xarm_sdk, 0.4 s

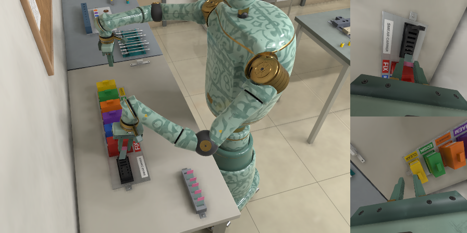R 535 -360 180, 0 0 -100, 26 97 0, 24. L 566 137 109, 25 1 -97, 97 -1 25, 25. Base. Camera 591 909 1039, -21 -67 -71, -96 29 0
right.set_servo_cartesian([534.9, -359.7, 180.1, 180.0, -0.1, 165.2])
right.set_gripper_position(186)
left.set_servo_cartesian([566.2, 137.0, 108.6, 165.6, -1.0, 89.5])
left.set_gripper_position(195)
base.move(0.0, 0.0, 0.0)

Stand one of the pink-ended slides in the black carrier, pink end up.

right.set_servo_cartesian([534.6, -359.6, 180.3, 180.0, -0.1, 165.2])
left.set_servo_cartesian([564.4, 136.6, 102.0, 167.3, -0.9, 89.5])
left.set_gripper_position(166)
base.move(-0.1, 0.2, 0.0)
